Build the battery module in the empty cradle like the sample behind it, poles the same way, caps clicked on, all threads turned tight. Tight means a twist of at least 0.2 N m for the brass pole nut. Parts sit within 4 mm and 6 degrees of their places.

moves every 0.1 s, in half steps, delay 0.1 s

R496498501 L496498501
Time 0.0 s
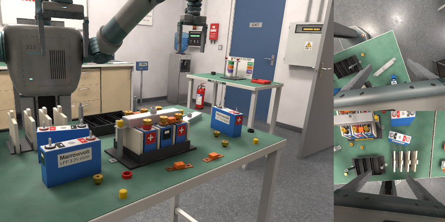C515 R411519491500600500411500455128e348464435 L532513594500600500589500546128e487451523

hold
L497498503500498500500
L496496507502496499500
L496496514504494501500
L495496518507490502500
L496494522509486503500e519528494
L495494526511482503500e525534492
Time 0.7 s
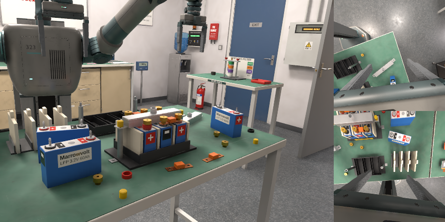C515 R410519491500600500411500454128e348464435 L532513596499600502588500548128e488452523

L493492533514480504500e529540493
L493490538516476504500e530540495
L491488540518474503500e532546496
L491484545520470504500e534552496
L487480546524468503500e539558497
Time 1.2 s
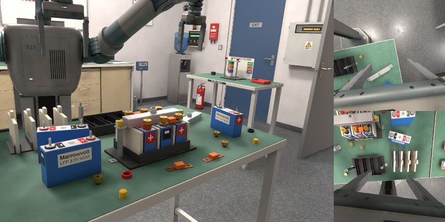C515 R411519491500600500411500454128e348464435 L531512603496599512579496561128e493459523

L486476550526464503500e539562497
L486472550530462501500e542568500
L484466551532460503500e544572506
L483460549536458502500e544578508
L481454548537456499500e545582511
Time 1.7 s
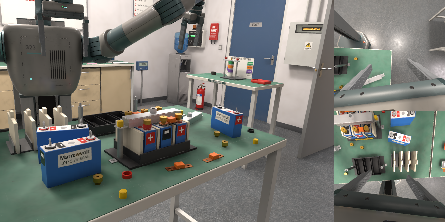C515 R411519491500600500411500454128e348464435 L529507612489595528561484578128e502472523

L480450544541454498500e544584514
L479444542544452495500e546590522
L479438536548450494500e542594523
L479432527552450493500e543596531
L481426518556450491500e540598536
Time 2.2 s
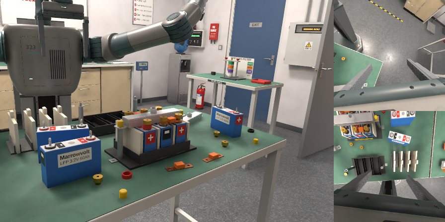C515 R411519491500600500411500454128e348464435 L526497621477584550532458585128e511489526

L481424508559450488500e537598541
L483420499564452485500e535600546
L486420488568454484500e533596553
L486418475571456480500e529598560
L490422461575456479500e525592561
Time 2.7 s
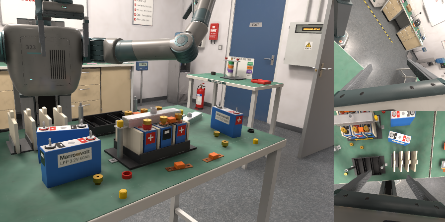C515 R411519491500600500411500454128e348464435 L523481623462560571499423564128e519508535

L493426450578458476500e521592569
L496430439582462475500e518584574
L496436426585464476500e516578581
L495442414589466475500e512574588
L490450398593466476500e510566595
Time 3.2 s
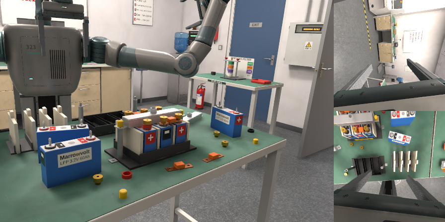C515 R411519491500600500411500454128e348464435 L522466612446523581472404508128e523527550

L483458382597464477500e507556600
L474468358602462477500e505544605
L461484324608454478500e502530610
L450510287609448480500e501516606
L443542262596442479500e500502584
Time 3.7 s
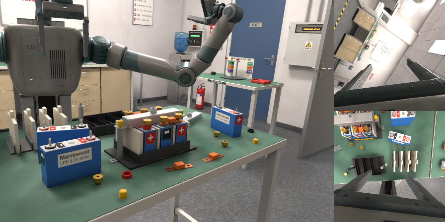C515 R411519491500600500411500454128e348464435 L519458585427479565464431437128e525538571

L441572257575442479500e501492552
L441592263547444477500e503486511
L438602274523448472500e503484482
L436606288505454467500e505482455
L435606300492460461500e505476440
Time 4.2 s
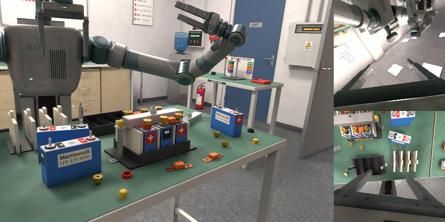C515 R411519491500600500411500455128e348464435 L508472536407468517490477403128e525538581

L437608312485464457500e505472434
L438610324479470452500e503466434
L442616338476476447500e501462435
L451620352474482441500e499460435
L462622367473486437500e499458435
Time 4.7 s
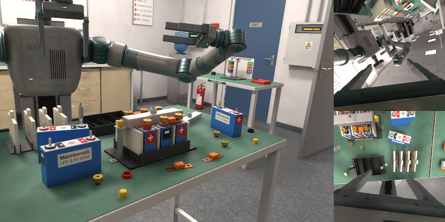C515 R411519491500600500411500454128e348464435 L496496498400497496505469405128e526533569

L472622381472492435500e497458440
L485620396471498433500e496454445
L497616409473504433500e495448443
L512610421475508432500e494446447
L523602432477512432500e493446450
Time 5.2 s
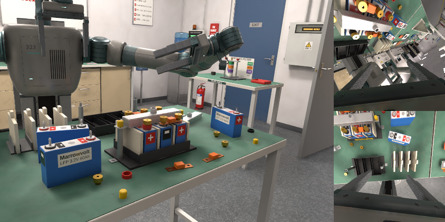C515 R411519491500600500411500454128e348464435 L491522473408538488492453412128e525524557

L535594443480516433500e493448456
L544584453480520435500e490452459
L554574463483522438500e490454466
L562564469486522440500e490454467
L566554478491524442500e489454470
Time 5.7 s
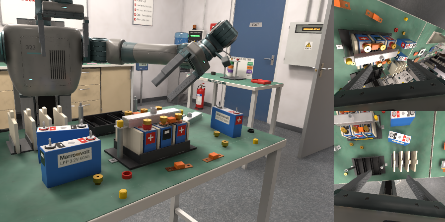C515 R411519491500600500411500454128e348464435 L499543461433574490459452423128e524514548

L570544483494524445500e488456474
L569534487495524449500e489460476
L570524491496524453500e489460476
L569514494497522457500e489464478
L566508497500522458500e489468478
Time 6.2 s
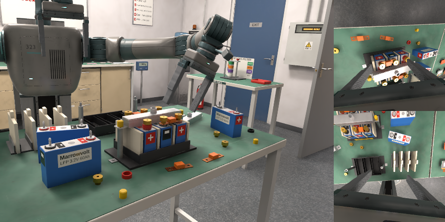C515 R411519491500600500411500454128e348464435 L514552457464593494431469435128e522505544

L562502498501520462500e489468485
L555500502502518466500
L549496502502516472500
L540494502501512477500
L534494502502510480500e493482490
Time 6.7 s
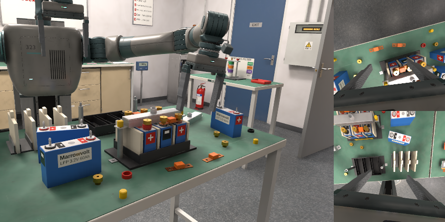C515 R411519491500600500411500454128e348464435 L527554457489599498416490446128e520498541

L526492503502508485500
L520492502503506489500
L511494501502504493500
hold
hold
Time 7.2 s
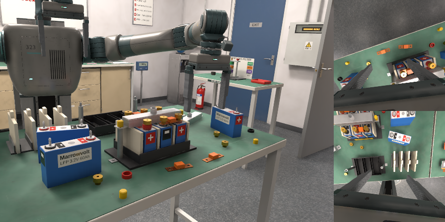C515 R410519491500600500411500454128e348464435 L533553457499600500413499451128e519495540

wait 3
L497496503
L495494504
L493494504
hold
hold
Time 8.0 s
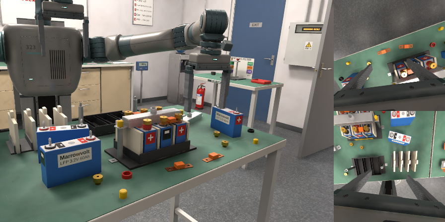C515 R411519491500600500411500454128e348464435 L533553457500600500413500452128e519495541

hold
hold
B498505500
B494516500
B490531500
L505498509498500501500 B486544500
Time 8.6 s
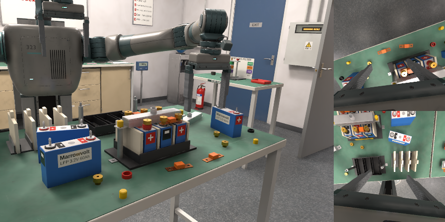C515 R411519492500600501411500455128e350464437 L534552458500600501413501452128e521495543

B482553501
B479559501
B479561501
B480559500
B482553501
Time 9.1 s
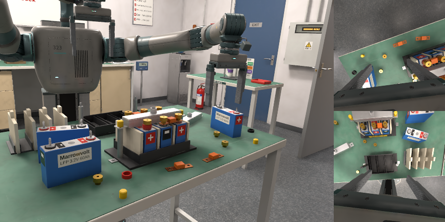C515 R432519514500600500411500454128e370463458 L555552480500600500413500451128e541495564

L493498496 B485545501
B489534501
B493520500
hold
hold
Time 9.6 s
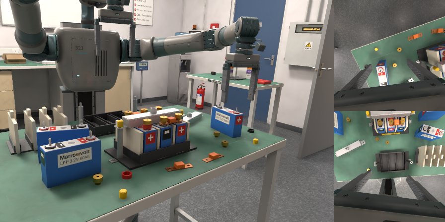C515 R448519530499600500411499454128e385464473 L571553496499600500413499451128e556495579

hold
hold
hold
hold
hold
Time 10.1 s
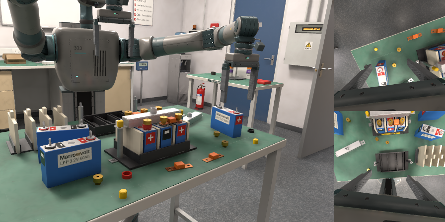C515 R447519529500600500411500454128e385464473 L570553496500600500413500451128e556495580

hold
hold
hold
hold
hold
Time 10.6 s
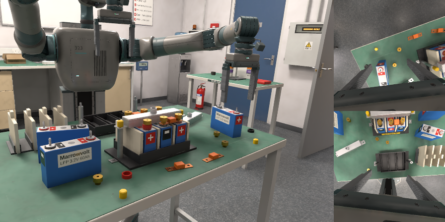C515 R447519529500600500411500454128e385464473 L570553496500600500413500451128e556495580

R496508472500510500460 L495504533500500500460
R492520438500522500460 L493510567500500500460
R490534397500534500460 L493518609500500500460
R487542374500544500469 L492522632500500500469
R487548360500548500500e426550456 L493522630
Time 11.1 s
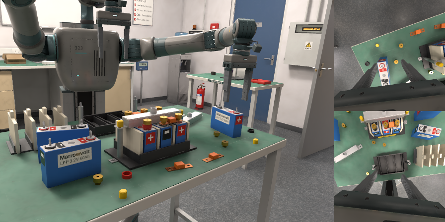C515 R447522521500600500407500463088e381467470 L570554505500600500413500451088e559497589

R487550353499550498500e425548460 L493518609
R486550352498550499500 L493512567
R486550350498550499500
R486550350498552501500
R488552349498552501500 L497498503
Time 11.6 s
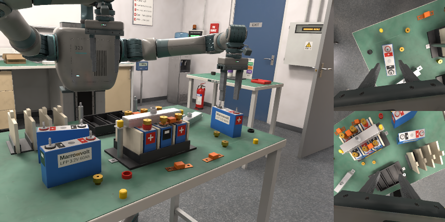C515 R445532491500600501400500498068e366477462 L569558524500600500413500451068e563501609

R488550349498552501500e466540483
R488550351498550499500e471536486
R486548352498550499500
R486550352498550499500
R488550351498552499500
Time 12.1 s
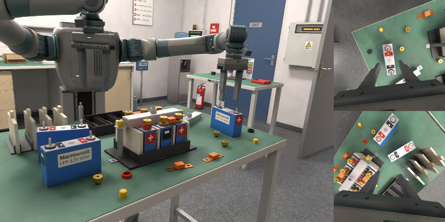C515 R443543460500600501406499534068e358486458 L569558525500600500413500451068e563501609

R488550351498552501500
R489550353498550501500 L498498501
R489548355496548501500
R491540375496542499500
R491532400496534499500
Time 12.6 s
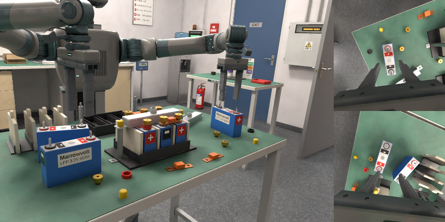C515 R440554429499600502425499566068e360494456 L569558524500600500413500451068e563501609

R495518441498522499500
R498506471
hold
hold
hold
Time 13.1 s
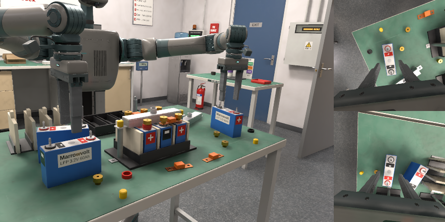C515 R439558415500600501436499577068e364497456 L569558524500600500413500451068e563501609

hold
hold
hold
R495496504
hold
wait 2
